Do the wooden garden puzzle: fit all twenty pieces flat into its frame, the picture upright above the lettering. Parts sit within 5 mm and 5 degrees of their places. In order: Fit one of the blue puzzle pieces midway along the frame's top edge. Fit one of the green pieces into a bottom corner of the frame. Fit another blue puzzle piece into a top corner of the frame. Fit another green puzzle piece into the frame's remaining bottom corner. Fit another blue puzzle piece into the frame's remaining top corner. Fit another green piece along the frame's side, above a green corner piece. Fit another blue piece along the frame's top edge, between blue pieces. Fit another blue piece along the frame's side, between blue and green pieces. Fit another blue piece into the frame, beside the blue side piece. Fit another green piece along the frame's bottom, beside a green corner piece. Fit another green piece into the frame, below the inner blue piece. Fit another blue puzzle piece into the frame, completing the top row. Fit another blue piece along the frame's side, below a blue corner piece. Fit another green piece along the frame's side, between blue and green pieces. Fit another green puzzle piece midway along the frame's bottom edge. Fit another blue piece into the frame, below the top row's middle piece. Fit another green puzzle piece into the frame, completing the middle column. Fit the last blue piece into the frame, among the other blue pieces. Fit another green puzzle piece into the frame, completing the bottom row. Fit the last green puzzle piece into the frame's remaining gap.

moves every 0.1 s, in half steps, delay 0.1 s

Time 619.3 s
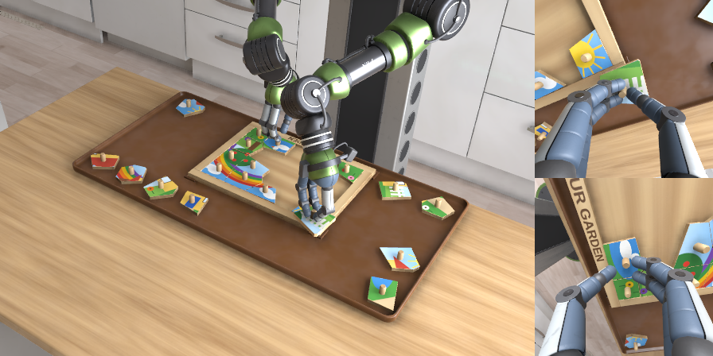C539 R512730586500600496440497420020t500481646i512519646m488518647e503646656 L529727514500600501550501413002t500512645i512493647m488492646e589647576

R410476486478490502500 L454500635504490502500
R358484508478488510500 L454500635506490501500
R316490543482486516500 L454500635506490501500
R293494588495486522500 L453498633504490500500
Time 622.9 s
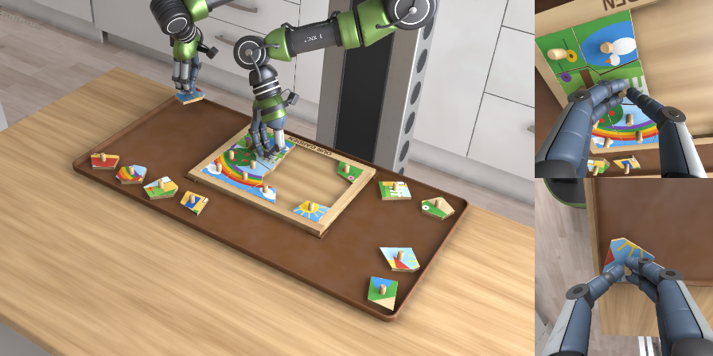C539 R456728628500600500459500409000t500492645i512509647m488509647e522645649 L507736573498600505563505423002t500512645i512493647m488492646e575645582

hold
Li500501499
Lt500501500i500498500m500498500
Lt500505500i500493500m500493500
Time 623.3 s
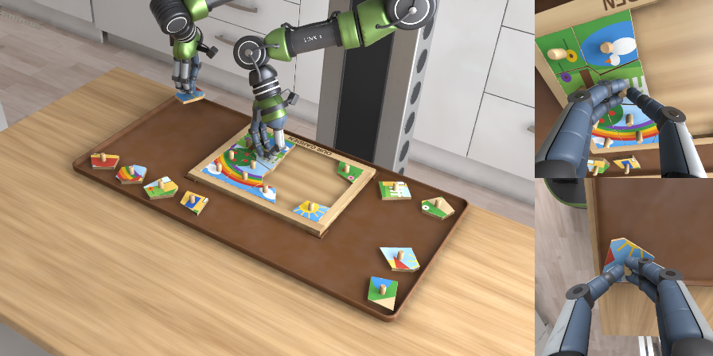C539 R456728628500600500459500409000t500492645i512509647m488509647e522645649 L507736573498600505563505423002t500512645i512493647m488492646e575645582

Lt500507500i500489500m500490500
hold
hold
hold
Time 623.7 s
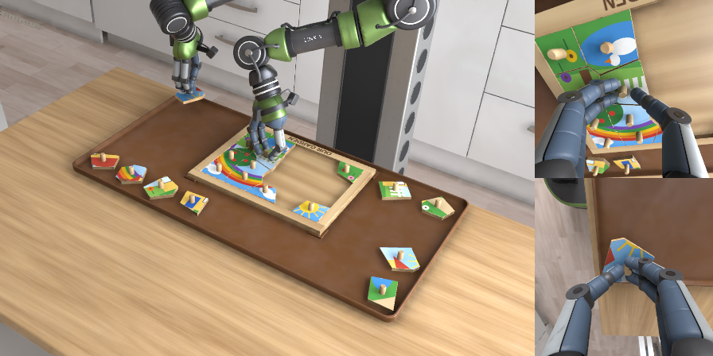C539 R456728628500600500459500409000t500492645i512509647m488509647e522645649 L507737573498600505563505423018t500518645i512483647m488483646e575645582

hold
hold
hold
L503496501
